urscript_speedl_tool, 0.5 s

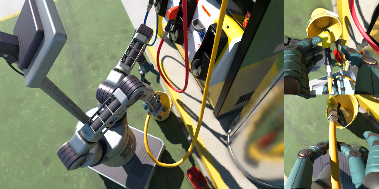R -185 1584 720, -21 90 38, 83 37 -42, 0, tips 0 -13 231, 37 124 232, 0 9 235, -37 124 232. L -165 1679 1037, 28 88 -39, 96 -26 10, 68, tips 0 50 232, 37 -47 235, 0 -47 234, -37 -47 235. Camera 2184, -14 87 47, 99 16 0

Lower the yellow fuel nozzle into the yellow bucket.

speedl(in_tool([0.000, 0.000, 0.000, 0.00, 0.00, 0.00]), a=5) # right
rq_move(255) # right
set_thumb([0.000, 0.000, 0.000]) # right
set_index([0.000, 0.000, 0.000]) # right
set_middle([0.000, 0.000, 0.000]) # right
set_ring([0.000, 0.000, 0.000]) # right
speedl(in_tool([0.000, 0.000, 0.000, 0.00, 0.00, 0.00]), a=5) # left
rq_move(168) # left
set_thumb([0.000, 0.000, 0.000]) # left
set_index([0.000, 0.000, 0.000]) # left
set_middle([0.000, 0.000, 0.000]) # left
set_ring([0.000, 0.000, 0.000]) # left
